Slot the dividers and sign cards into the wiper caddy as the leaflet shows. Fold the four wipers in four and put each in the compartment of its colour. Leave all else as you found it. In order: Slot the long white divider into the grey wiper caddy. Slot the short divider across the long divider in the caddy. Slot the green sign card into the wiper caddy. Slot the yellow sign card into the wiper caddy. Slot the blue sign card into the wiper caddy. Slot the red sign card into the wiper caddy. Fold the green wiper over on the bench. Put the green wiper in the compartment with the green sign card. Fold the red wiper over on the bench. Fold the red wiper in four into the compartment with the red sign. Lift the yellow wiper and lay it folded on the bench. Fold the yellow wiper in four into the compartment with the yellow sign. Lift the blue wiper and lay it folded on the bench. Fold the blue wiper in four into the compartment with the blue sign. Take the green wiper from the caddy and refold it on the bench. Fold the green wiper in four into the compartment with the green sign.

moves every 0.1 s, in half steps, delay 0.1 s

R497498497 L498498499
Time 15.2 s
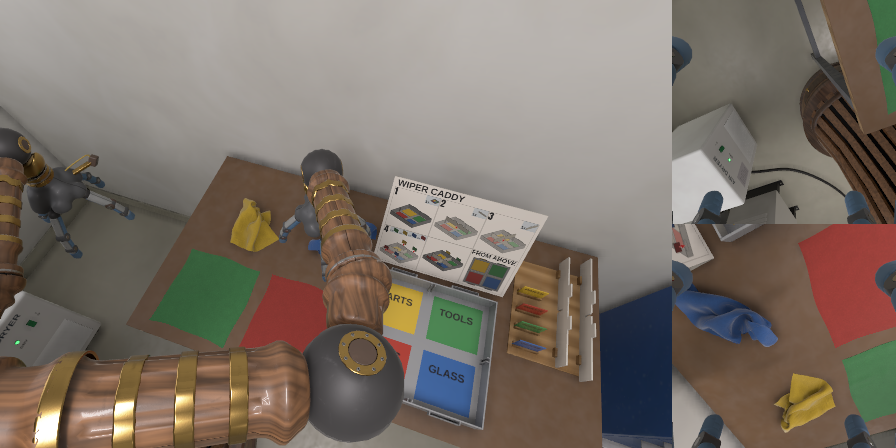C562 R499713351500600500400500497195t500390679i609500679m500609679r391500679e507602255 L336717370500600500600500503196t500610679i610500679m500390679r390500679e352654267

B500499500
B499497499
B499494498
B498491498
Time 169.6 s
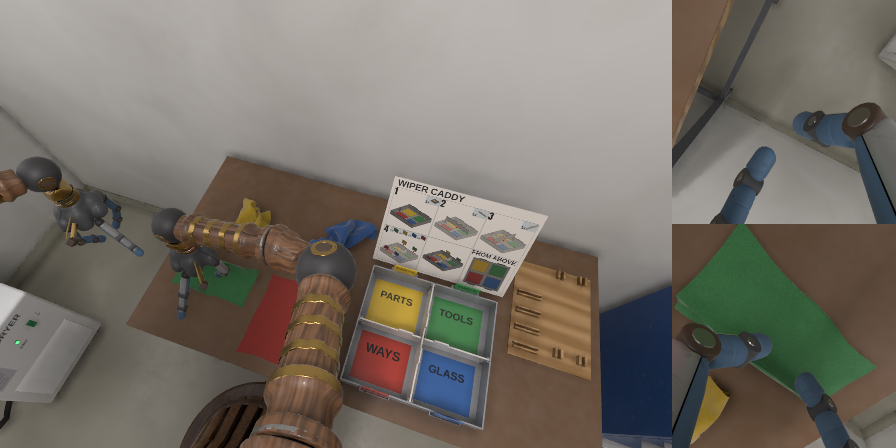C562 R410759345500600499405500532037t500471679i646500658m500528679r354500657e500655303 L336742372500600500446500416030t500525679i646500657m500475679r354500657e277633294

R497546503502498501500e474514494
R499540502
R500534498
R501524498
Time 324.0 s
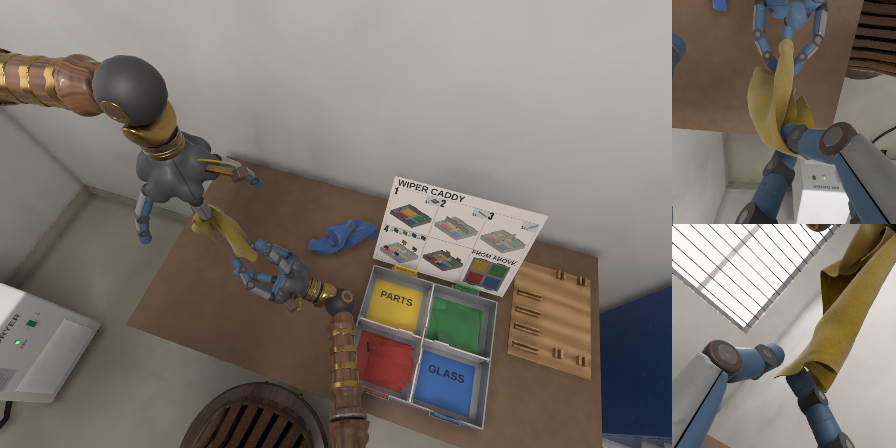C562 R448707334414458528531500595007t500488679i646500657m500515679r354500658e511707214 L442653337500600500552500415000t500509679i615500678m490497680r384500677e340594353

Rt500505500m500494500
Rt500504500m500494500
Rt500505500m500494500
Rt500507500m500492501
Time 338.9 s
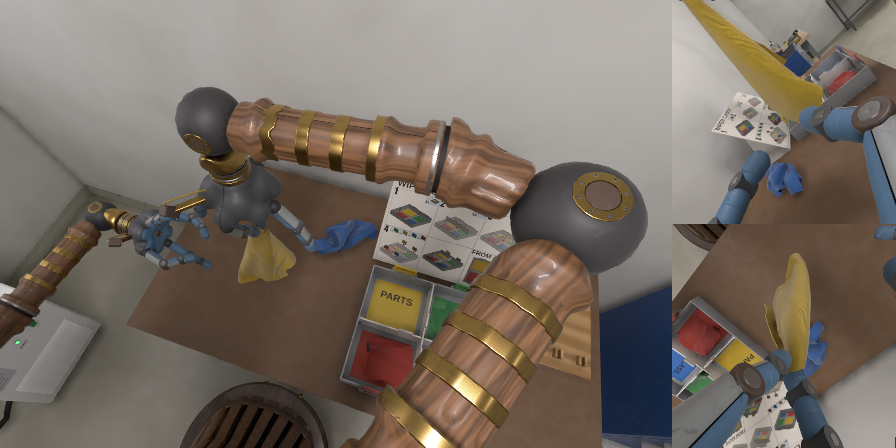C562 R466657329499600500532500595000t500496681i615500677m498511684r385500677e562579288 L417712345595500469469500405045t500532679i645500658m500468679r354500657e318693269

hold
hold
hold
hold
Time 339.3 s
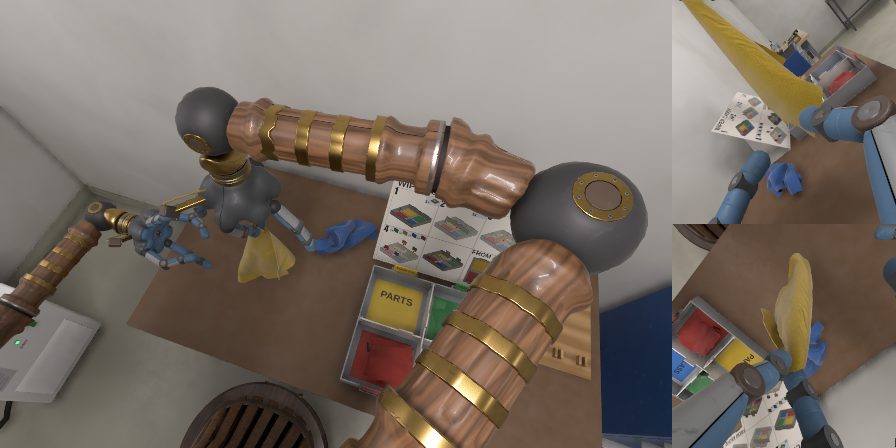C562 R466657329499600500532500595000t500496681i615500677m498511684r385500677e562579288 L417712345595500469469500405045t500532679i645500658m500468679r354500657e318693269

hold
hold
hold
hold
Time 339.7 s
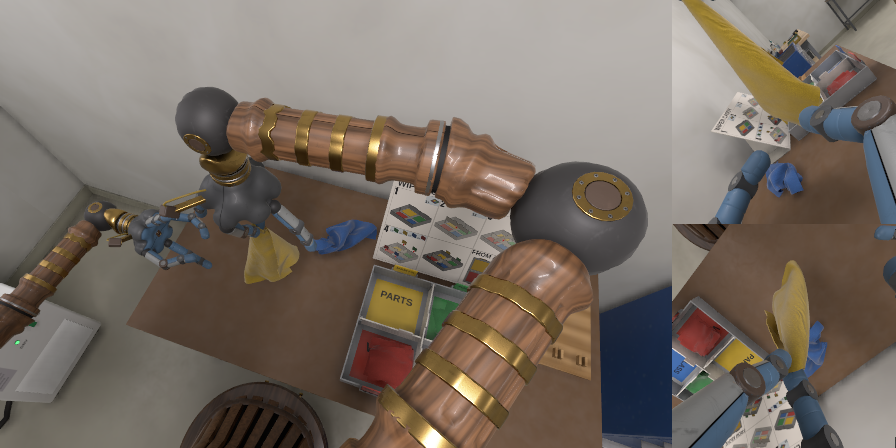C562 R466657329499600500532500595000t500496681i615500677m498511684r385500677e562579288 L417712345595500469469500405045t500532679i645500658m500468679r354500657e318693269

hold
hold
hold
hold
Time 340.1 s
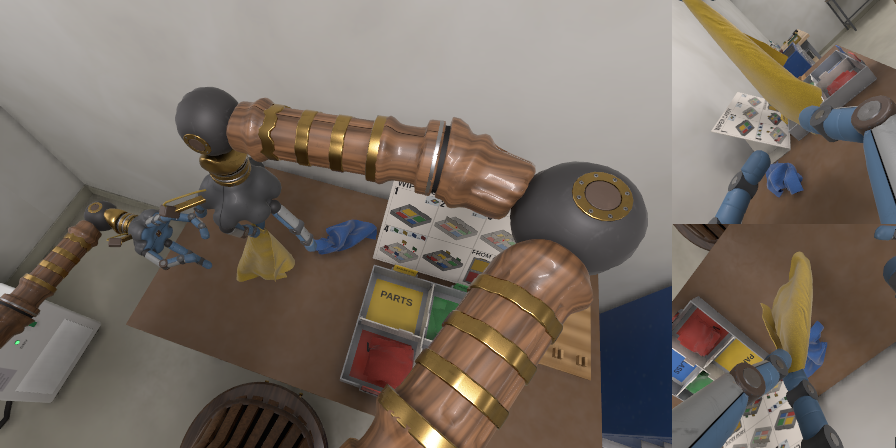C562 R466657329499600500532500595000t500496681i615500677m498511684r385500677e562579288 L417712345595500469469500405045t500532679i645500658m500468679r354500657e318693269

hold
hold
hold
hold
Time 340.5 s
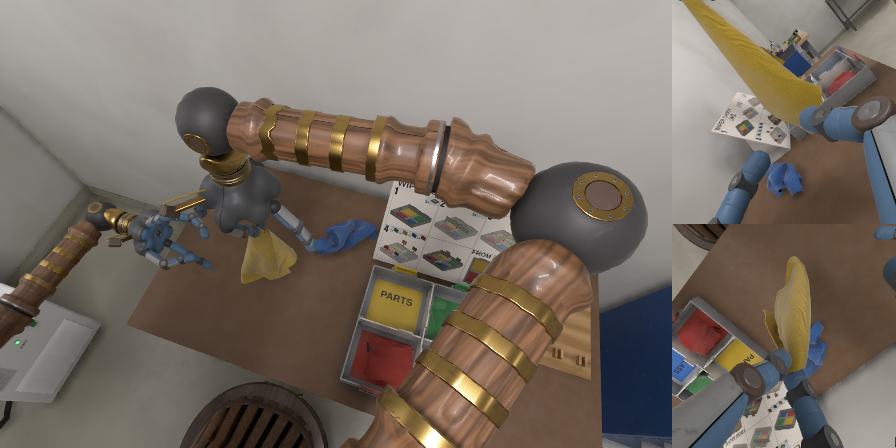C562 R466657329499600500532500595000t500496681i615500677m498511684r385500677e562579288 L417712345595500469469500405045t500532679i645500658m500468679r354500657e318693269

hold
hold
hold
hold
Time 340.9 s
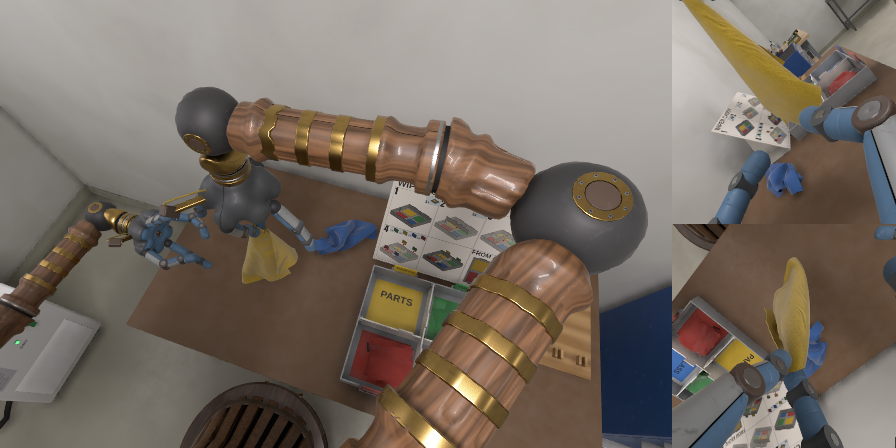C562 R466657329499600500532500595000t500496681i615500677m498511684r385500677e562579288 L417712345595500469469500405045t500532679i645500658m500468679r354500657e318693269

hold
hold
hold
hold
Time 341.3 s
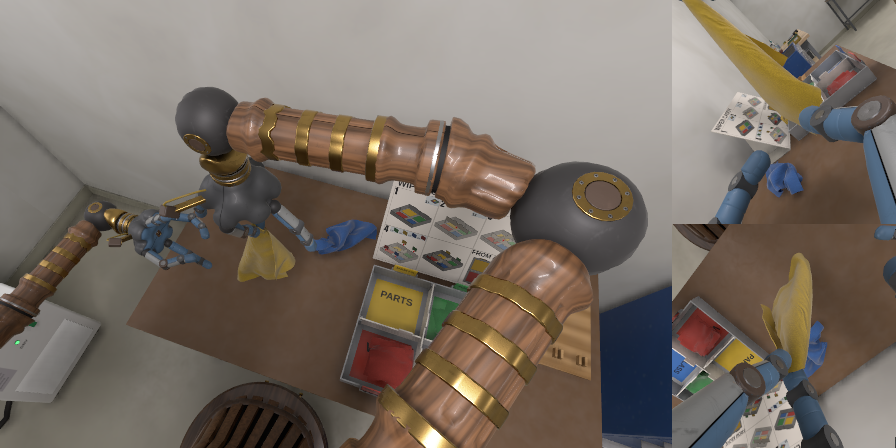C562 R466657329499600500532500595000t500496681i615500677m498511684r385500677e562579288 L417712345595500469469500405045t500532679i645500658m500468679r354500657e318693269

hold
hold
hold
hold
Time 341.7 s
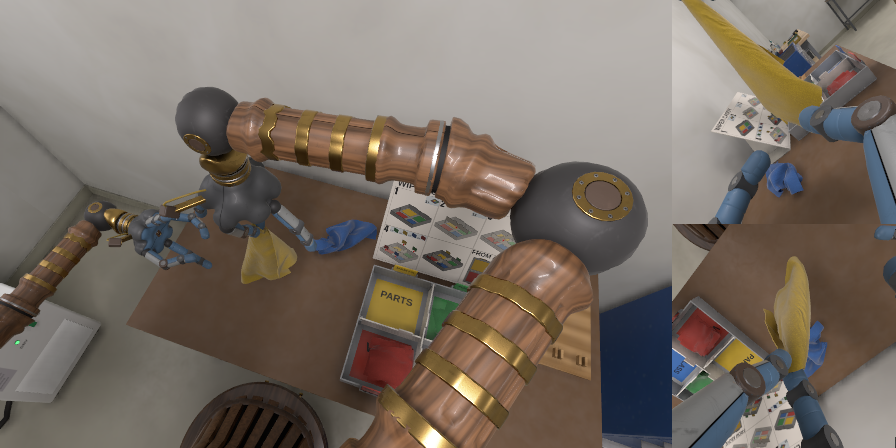C562 R466657329499600500532500595000t500496681i615500677m498511684r385500677e562579288 L417712345595500469469500405045t500532679i645500658m500468679r354500657e318693269

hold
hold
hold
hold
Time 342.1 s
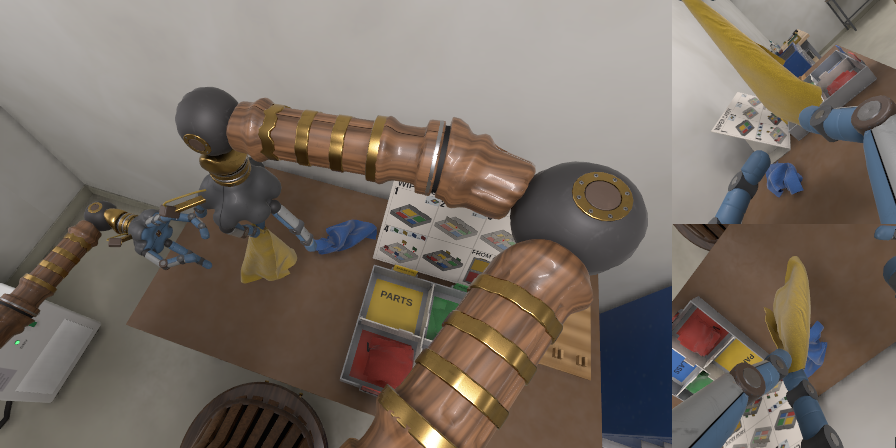C562 R466657329499600500532500595000t500496681i615500677m498511684r385500677e562579288 L417712345595500469469500405045t500532679i645500658m500468679r354500657e318693269

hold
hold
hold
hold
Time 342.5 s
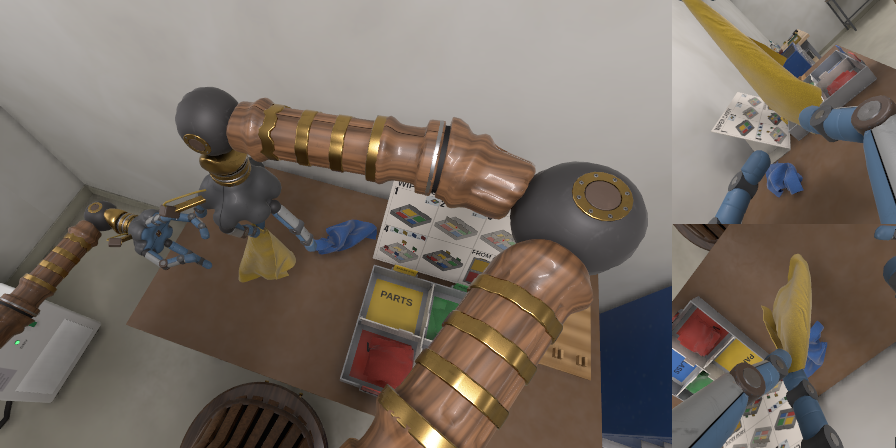C562 R466657329499600500532500595000t500496681i615500677m498511684r385500677e562579288 L417712345595500469469500405045t500532679i645500658m500468679r354500657e318693269

Le511506502
Le529518493
Le542526488
Le547526489
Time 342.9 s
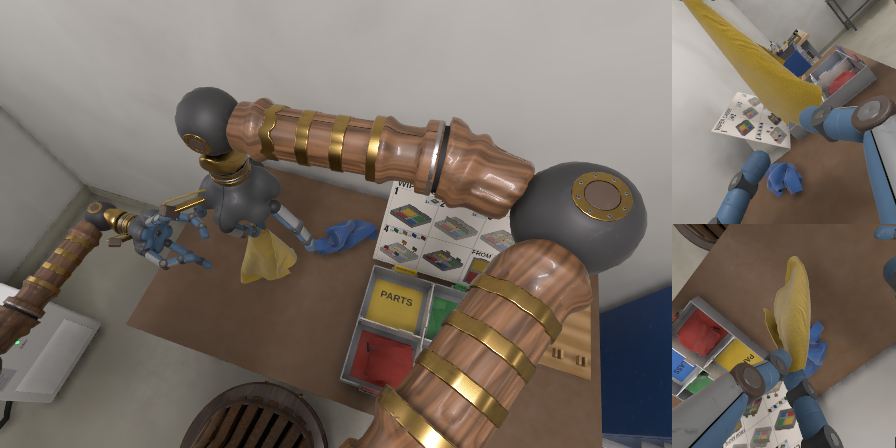C562 R466657329499600500532500595000t500496681i615500677m498511684r385500677e562579288 L417712345595500469469500405045t500532679i645500658m500468679r354500657e323697267

Le548522493
Le548520495
Le548520495
Le547518497
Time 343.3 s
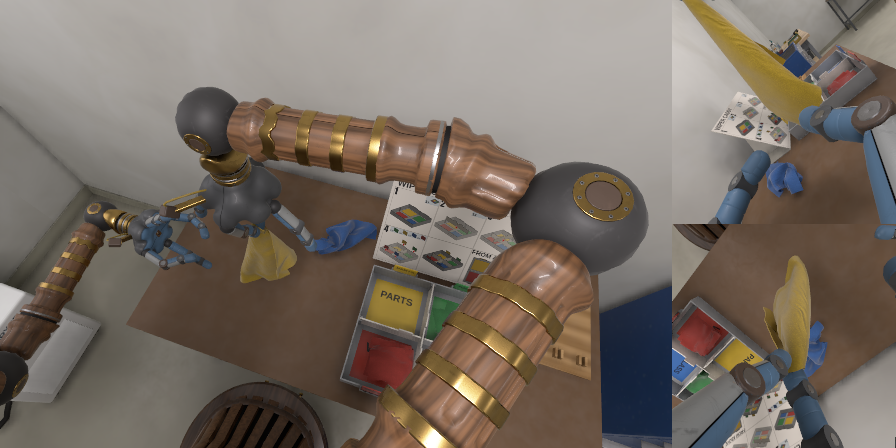C562 R466657329499600500532500595000t500496681i615500677m498511684r385500677e562579288 L417712345595500469469500405045t500532679i645500658m500468679r354500657e334702264

Le543514500
Le541512501
Le540510503
L501498498e536508504
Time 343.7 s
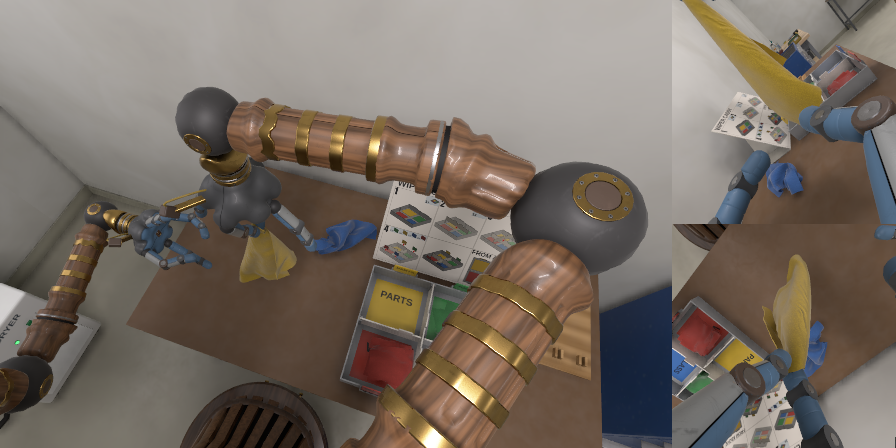C562 R466657329499600500532500595000t500496681i615500677m498511684r385500677e562579288 L417712345595500469469500405045t500532679i645500658m500468679r354500657e345705263

Le532506505
Le528506504
Le524504505
Le520504506
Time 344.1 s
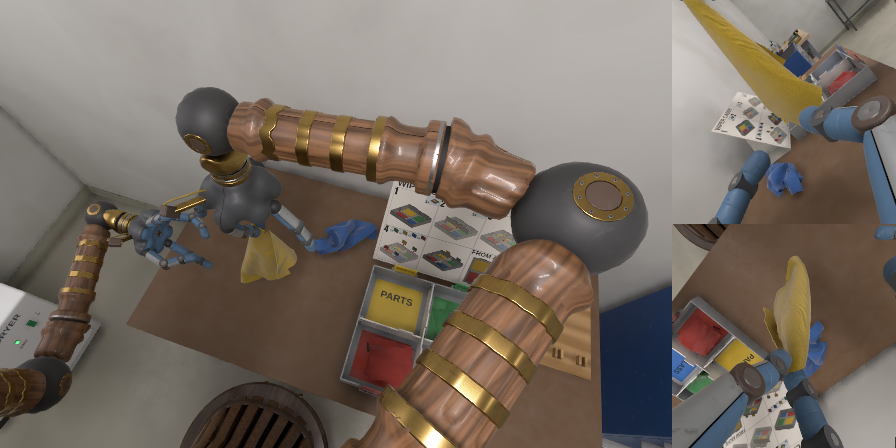C562 R466657329499600500532500595000t500496681i615500677m498511684r385500677e562579288 L417712345595500469469500405045t500532679i645500658m500468679r354500657e353707263

Le518502506
Le516500507
hold
Le512502506
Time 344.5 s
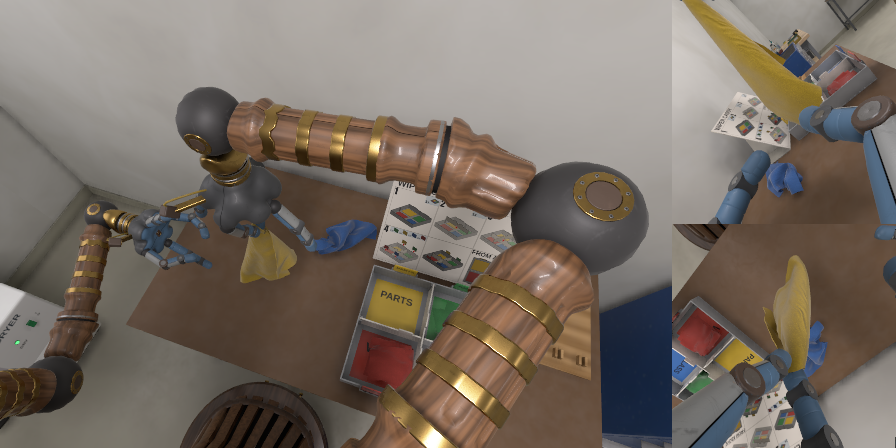C562 R466657329499600500532500595000t500496681i615500677m498511684r385500677e562579288 L417712345595500469469500405045t500532679i645500658m500468679r354500657e357708263

L501498496t500495500m500505500
R502498500500504500500 L504496493500498500500
R502498501500510500500 L508496492500494500500t500499500m500501500
R505500503500518500500 L513496487502490500500t500494497i499500501m500510495r503500503
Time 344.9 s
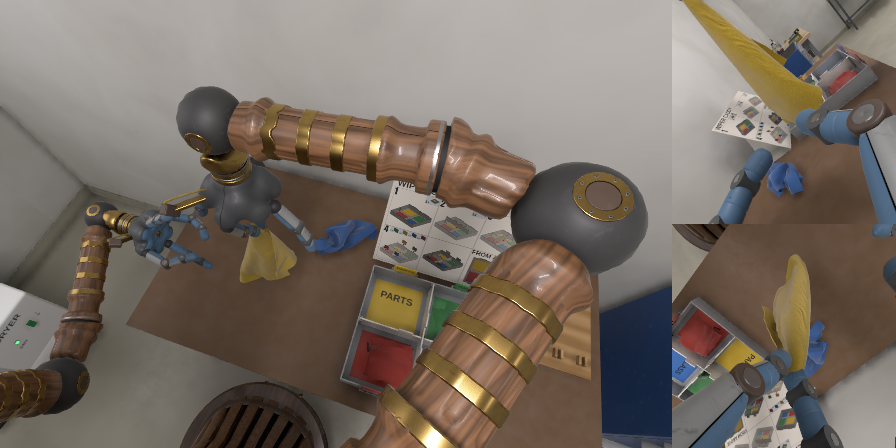C562 R466657329499600500535500593000t500496681i615500677m498511684r385500677e562579288 L418712345596500471471500404037t500528679i645500658m500472679r354500657e361709261

R505500505500524500500 L518494481502486500500t500499500i501500499m500502500r501500500
R508498506500528500500 L524492478500482500500t500495498i499500500m500507497r502500502
R508498508500530500500 L528492477500478500500t500490495i496500503m500514493r504500503
R508498508500532500500e496492501 L529492477500476500500t500501501i503500497m500497501r496500496
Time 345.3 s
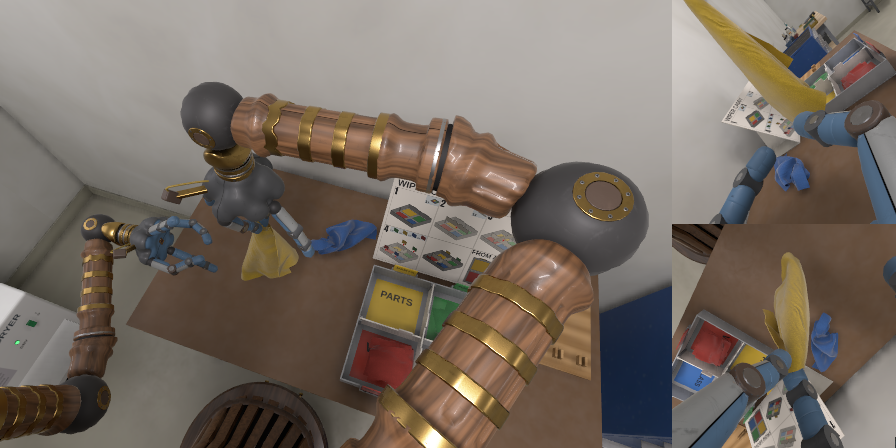C562 R468657331499600500554501584000t500496681i615500677m498511684r385500677e562579288 L422711341599500485485500401022t500522676i641500662m500480675r358500661e379710251

R506498509500532500500 L531490474500478500500t500505503i503500497m500493504r496500497e579492444
R506500509500530500500 L530490472500478500500i503500497e564490442
R504500509500530500500 L529492473500478500500i503500497e564486440
R504498509502530500500 L529492475500478500500i503500497
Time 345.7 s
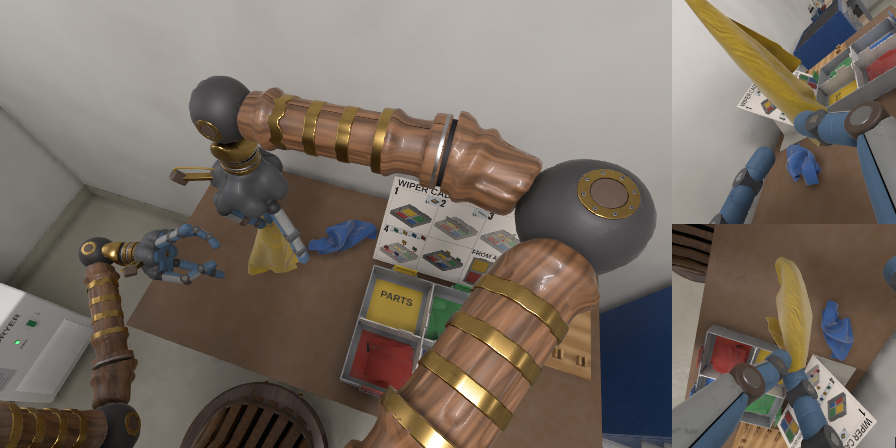C562 R469658334499600500573501568000t500496681i615500677m498511684r385500677e562577287 L429709337600501503503500400033t500526679i638500664m500474679r354500658e397707237

R504498509502530500500 L529492475500478498500i504500497
R506498509500530500500 L531492474501476498500e557472437
R507498511500532500500 L531492474502476500500e548470431
R504498509500532500500 L529492473500478500500i505500496
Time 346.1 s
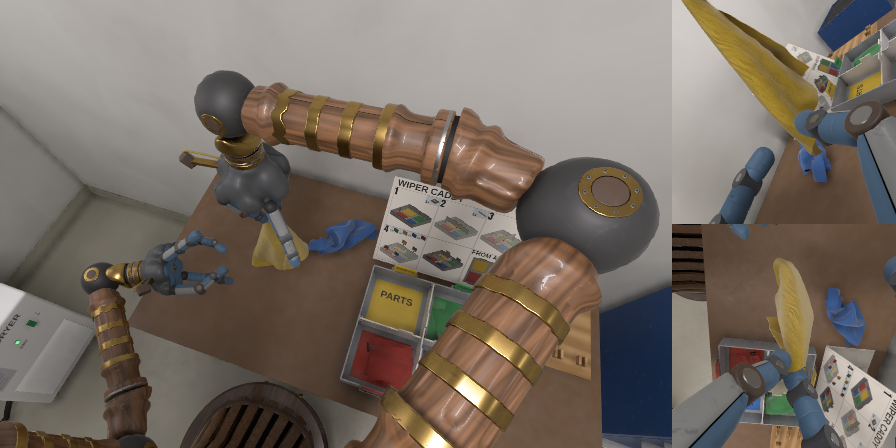C562 R471658337500600500587500549000t500496681i615500677m499511684r385500677e562576287 L436708332598500522522501402034t500527679i641500662m500474679r355500659e411701222

R502498510500530500500 L529492475500478500500i505500496e572454446
R505500511501530498500 L529492475500476500500e590442456
R505500511501530498500 L529492477500476500500e594436462
R504498509500530500500 L528492477500478500500i502500498e585432468
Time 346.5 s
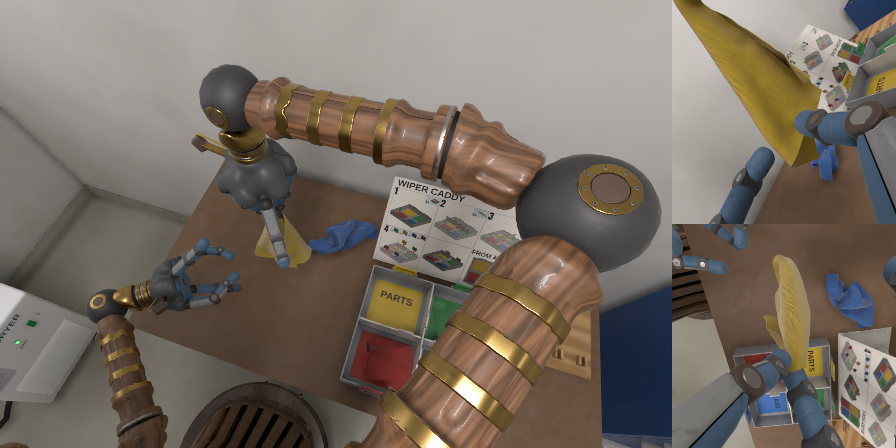C562 R472658340500600500596500526000t500496681i615500677m499511684r385500677e561575288 L443706327592500539539501408034t500527679i644500659m500474679r355500659e430688212

R504498509500530500500 L526492478500480500500e577432478
R502498508500526500500 L521492483500484498500e567440486
R499498506500520500500 L514494489500488498500e548456493
R499498504502514500500 L506496492500492500500e527474494
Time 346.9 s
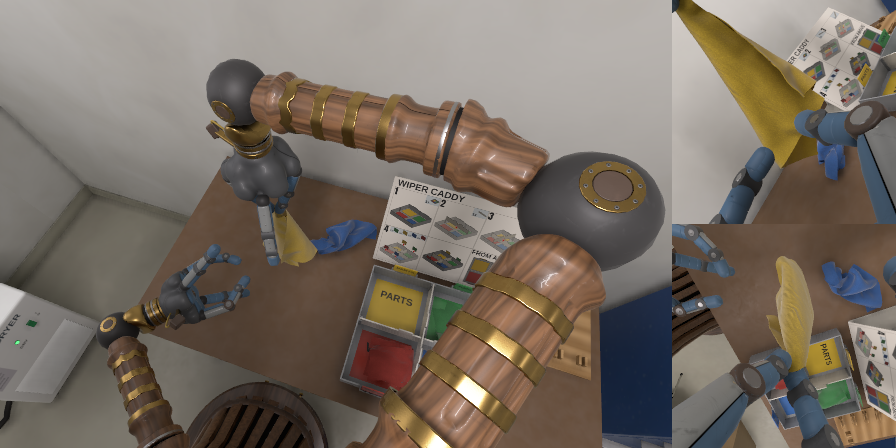C562 R474658342500600499600500506000t500496681i615500677m499511684r385500677e561574288 L448705324586500551551500414034t500527679i644500660m500474679r355500659e445674208

R498498500502508500500 L503498493500496500500e511488495
L499498496
hold
hold
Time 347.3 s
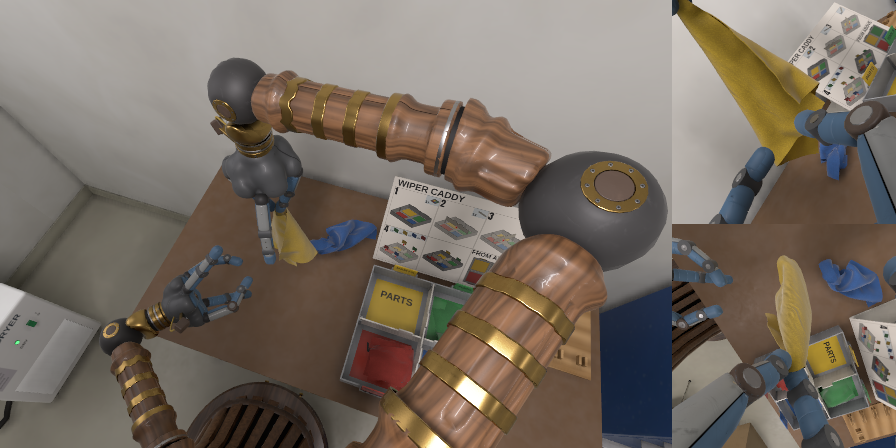C562 R474657342500600500600500503000t500496681i615500677m499511684r385500677e561574287 L449705324585500552552500415034t500527679i644500660m500474679r355500659e447673207

hold
hold
R494500499 L496500499
L494500499
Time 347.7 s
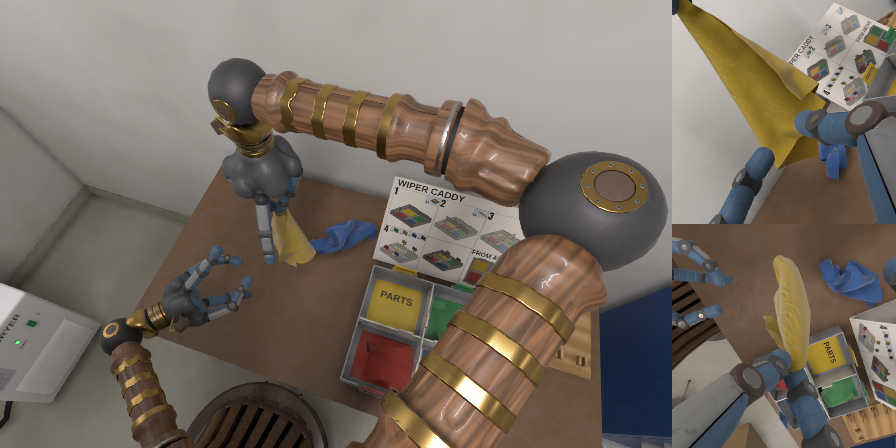C562 R474658342500600500600500503000t500496681i615500677m499511684r385500677e561574288 L449705324585500552552500415034t500527679i644500660m500474679r355500659e446673207

hold
R496498499
hold
hold
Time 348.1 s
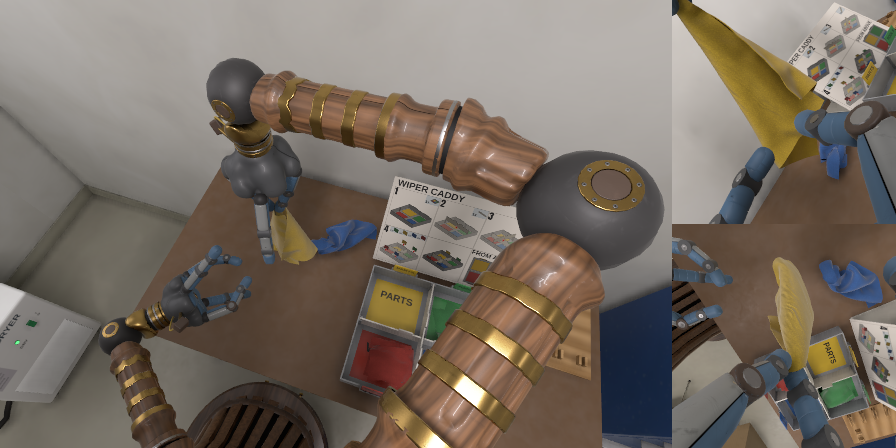C562 R473658342500600500600500503000t500496681i615500677m499511684r385500677e561574288 L448705324585500552552500415034t500527679i644500660m500474679r355500659e446673207

hold
hold
hold
hold
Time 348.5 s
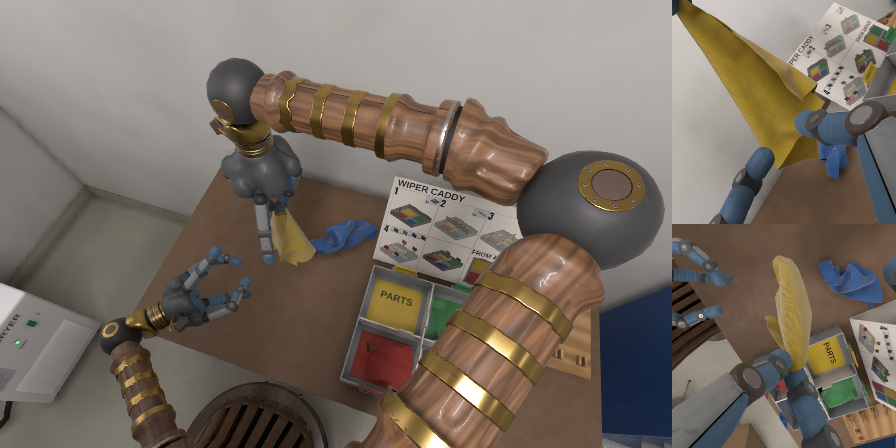C562 R474658342500600500600500503000t500496681i615500677m499511684r385500677e561574288 L448705324585500552552500415034t500527679i644500660m500474679r355500659e446673207

hold
hold
hold
hold
L500500500t500498500m500502500
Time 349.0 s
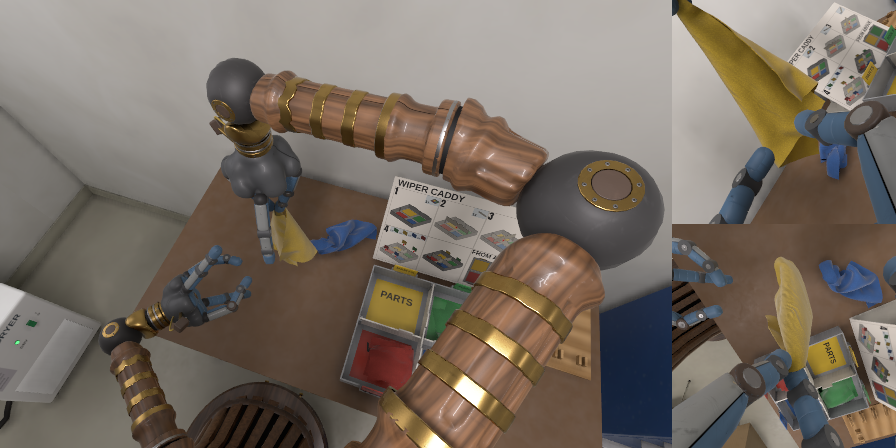C562 R473658342500600500600500503000t500496681i615500677m499511684r385500677e561574288 L448705324585500552552500415034t500527679i644500660m500474679r355500659e446673207

L506500501t500497499i502500498m500504499
L516500500t500489495i499500500m500517492r502500501
L523502503t500499500i502500498m500501500r499500499
L530502503t500492496i501500499m500512494r501500500
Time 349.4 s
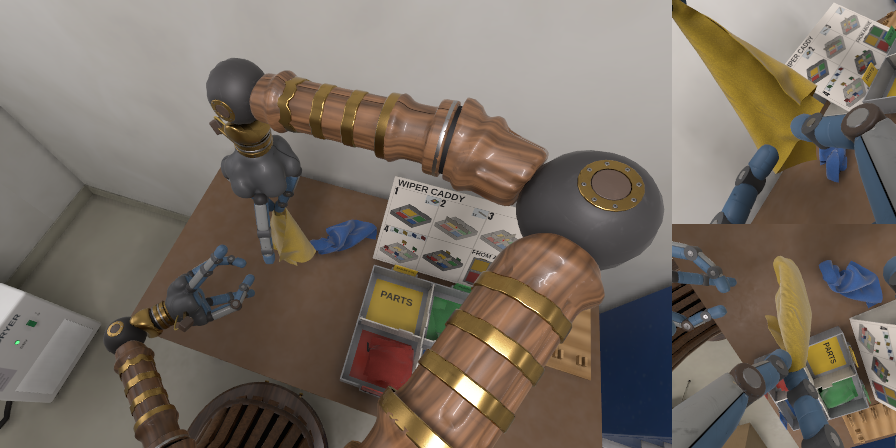C562 R473658342500600500600500503000t500496681i615500677m499511684r385500677e561574288 L452706325585500552552500415016t500519676i640500662m500484675r358500662e447672206

L534502504t500504503i506500495m500494504r496500496e513486501
L536504504t500497499i504500497m500505498r497500497e515484503
L536504504t500490495i500499500m500514492r499500499e513488501
L534502506t500502502i502500498m500495503r494500495e511490502
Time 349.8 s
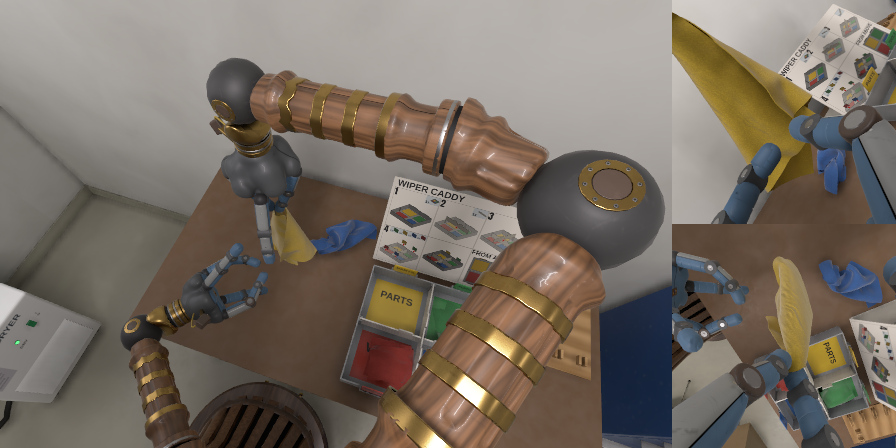C562 R474658342500600500600500503000t500496681i615500677m499511684r385500677e561574288 L461707326585500552552500415009t500516675i643500660m500488674r360500663e450669206

L533500511e507494503
L532500515i503500497r495500496e493504497
L530500515t500503501r497500497e494506499
L526498514
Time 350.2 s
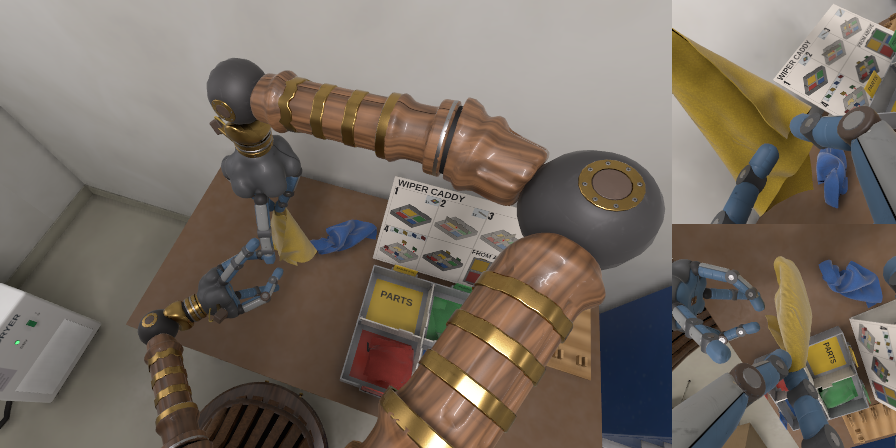C562 R473658342500600500600500503000t500496681i615500677m499511684r385500677e561574288 L469707329585500552552500415024t500522679i645500658m500479679r356500659e450669205

L522498513
L514498509
L507498504
L502498501
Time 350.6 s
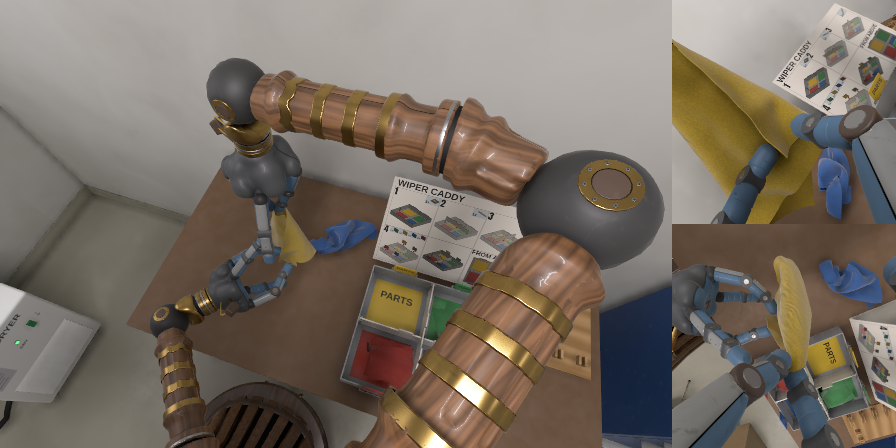C562 R474658342500600500600500503000t500496681i615500677m499511684r385500677e561574288 L473707332585500552552500415025t500522679i646500657m500478679r354500657e450668206

hold
hold
hold
hold
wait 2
